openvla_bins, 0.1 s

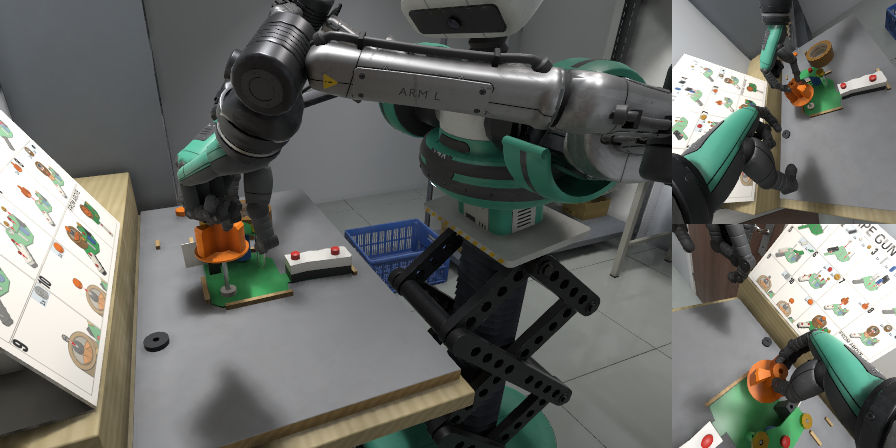R -181 -17 666, 7 94 34, -69 29 -66, 19, tips 16 28 124, 24 63 125, 6 63 125, -10 43 56, -22 42 51. L -103 16 491, 0 90 44, 67 33 -67, 37, tips 15 -11 113, 15 -83 114, 7 -44 74, -10 -40 66, -21 -39 60. Base. Camera 440, -1 -90 -43

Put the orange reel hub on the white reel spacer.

128 136 132 128 128 128 13 128 128 128 128 128 128 128 128 128 128 128 128 128 128 128 128 128 128 128 128 128 99 128 128 128 128 128 128 128 128 128 128 128 128 128 128 128 128 128 128
